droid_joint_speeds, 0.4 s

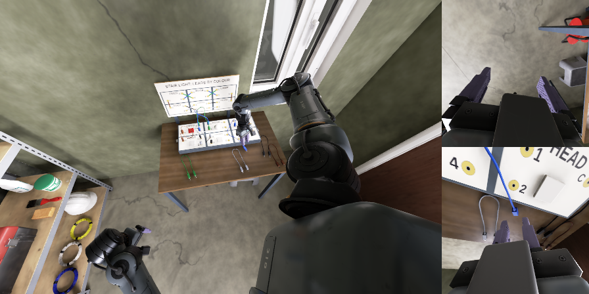R joints 44 83 -84 74 -63 10 109, 239 -633 883, -21 11 -97, -46 -89 0, 28. L joints 18 -5 -25 90 11 -108 15, 492 63 951, 0 0 -100, 0 -100 0, 94. Torso joints 550. Base. Head -69 57. Camera 185 -65 1669, 20 -50 -84, -93 -36 0

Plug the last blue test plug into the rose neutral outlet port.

[-0.08, -0.12, -0.03, -0.04, 0.08, -0.16, 0.17, 0.70, 0.00, 0.00, 0.00, 0.00, 0.00, 0.00, 0.00, 0.00, 0.000, 0.000, 0.000, 0.000, 0.00, 0.00]
